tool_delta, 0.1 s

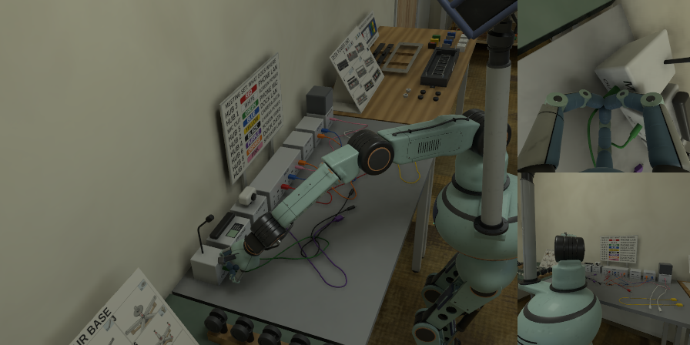R -186 1133 1184, -51 82 27, 3 -29 96, 3, tips 0 -9 133, 7 5 130, -9 7 133. Base. Camera 1977, -5 55 83, 100 9 0

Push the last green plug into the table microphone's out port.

R500500499500500500514t500492500i506503502m494501499 B500500500
